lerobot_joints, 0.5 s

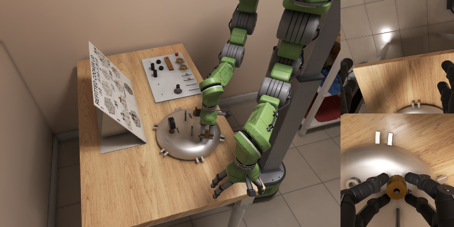R joints -56 22 24 59 132 132 113, 368 228 847, 0 0 -100, 27 96 0, 23, tips 18 -19 147, 18 19 147, -18 19 147, -18 -19 147. L joints 52 -7 79 39 124 143 -113, 356 552 938, 0 -1 -100, 100 -8 0, 126, tips 18 74 147, 18 -74 147, -18 -74 147, -18 74 147. Torso joints 719. Base. Camera 613 937 1730, -8 -69 -72, -99 15 -3
{"right_j1.pos": -55.9, "right_j2.pos": 21.7, "right_j3.pos": 23.6, "right_j4.pos": 59.4, "right_j5.pos": 131.9, "right_j6.pos": 131.9, "right_j7.pos": 113.5, "right_grip.pos": 18, "right_thumb_x.pos": 18.4, "right_thumb_y.pos": -19.4, "right_thumb_z.pos": 146.8, "right_index_x.pos": 18.4, "right_index_y.pos": 19.3, "right_index_z.pos": 146.9, "right_middle_x.pos": -18.4, "right_middle_y.pos": 19.3, "right_middle_z.pos": 146.9, "right_ring_x.pos": -18.4, "right_ring_y.pos": -19.4, "right_ring_z.pos": 146.8, "left_j1.pos": 52.2, "left_j2.pos": -7.5, "left_j3.pos": 79.1, "left_j4.pos": 38.5, "left_j5.pos": 124.0, "left_j6.pos": 142.9, "left_j7.pos": -113.1, "left_grip.pos": 100, "left_thumb_x.pos": 18.4, "left_thumb_y.pos": 74.0, "left_thumb_z.pos": 146.6, "left_index_x.pos": 18.4, "left_index_y.pos": -74.1, "left_index_z.pos": 146.5, "left_middle_x.pos": -18.4, "left_middle_y.pos": -74.1, "left_middle_z.pos": 146.5, "left_ring_x.pos": -18.4, "left_ring_y.pos": 74.1, "left_ring_z.pos": 146.5, "t1.pos": 719.3, "forward.pos": 0.0, "left.pos": 0.0, "turn_left.pos": 0.0}

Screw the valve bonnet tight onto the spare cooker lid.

{"right_j1.pos": -55.9, "right_j2.pos": 18.7, "right_j3.pos": 30.7, "right_j4.pos": 53.9, "right_j5.pos": 133.4, "right_j6.pos": 129.2, "right_j7.pos": 51.8, "right_grip.pos": 18, "right_thumb_x.pos": 18.4, "right_thumb_y.pos": -19.3, "right_thumb_z.pos": 146.9, "right_index_x.pos": 18.4, "right_index_y.pos": 19.2, "right_index_z.pos": 146.9, "right_middle_x.pos": -18.4, "right_middle_y.pos": 19.2, "right_middle_z.pos": 146.9, "right_ring_x.pos": -18.4, "right_ring_y.pos": -19.0, "right_ring_z.pos": 146.8, "left_j1.pos": 52.2, "left_j2.pos": -7.5, "left_j3.pos": 79.1, "left_j4.pos": 38.5, "left_j5.pos": 124.0, "left_j6.pos": 142.9, "left_j7.pos": -113.1, "left_grip.pos": 100, "left_thumb_x.pos": 18.4, "left_thumb_y.pos": 74.0, "left_thumb_z.pos": 146.6, "left_index_x.pos": 18.4, "left_index_y.pos": -74.1, "left_index_z.pos": 146.5, "left_middle_x.pos": -18.4, "left_middle_y.pos": -74.1, "left_middle_z.pos": 146.5, "left_ring_x.pos": -18.4, "left_ring_y.pos": 74.1, "left_ring_z.pos": 146.5, "t1.pos": 719.3, "forward.pos": 0.0, "left.pos": -0.1, "turn_left.pos": 0.0}
